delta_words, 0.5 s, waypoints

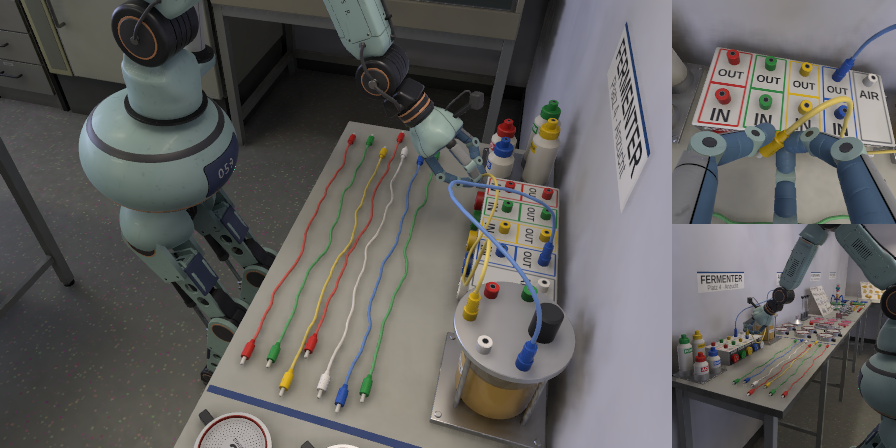R 243 609 757, 67 69 -27, -55 22 -81, 6, tips 0 -17 146, 5 5 142, -7 6 144. Base. Camera 756, -1 69 72, 100 1 0

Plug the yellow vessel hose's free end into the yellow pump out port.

R right 23 up 6 near 40 tipnear 16 ccw 10 tipright 9 open 2t500522488i483488486m521486484 B500500500
